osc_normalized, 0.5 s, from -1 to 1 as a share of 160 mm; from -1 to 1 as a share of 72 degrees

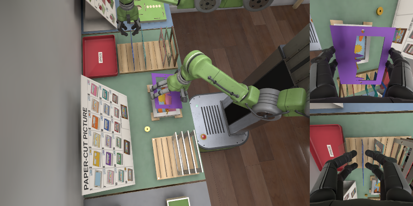R 619 -322 162, 0 0 -100, -100 -1 0, 19, tips 18 -18 146, 18 17 147, -18 17 147, -18 -17 147. L 479 11 123, 30 -1 -95, 95 0 30, 125, tips 18 72 147, 18 -68 147, -18 -68 147, -18 71 146. Base. Camera 621 342 941, -9 -34 -94, -99 13 5

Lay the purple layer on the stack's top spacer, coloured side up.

[0.002, -0.004, -0.001, 0.000, 0.000, 0.000, 0.70, 0.000, 0.000, 0.000, 0.000, 0.000, 0.000, 0.000, 0.000, 0.000, 0.000, 0.000, 0.000, 0.019, 0.015, -0.176, 0.001, 0.206, -0.001, -0.75, 0.000, 0.000, 0.000, 0.000, -0.006, 0.000, 0.000, -0.008, 0.001, 0.000, -0.007, 0.000, 0.000, 0.000, 0.000]
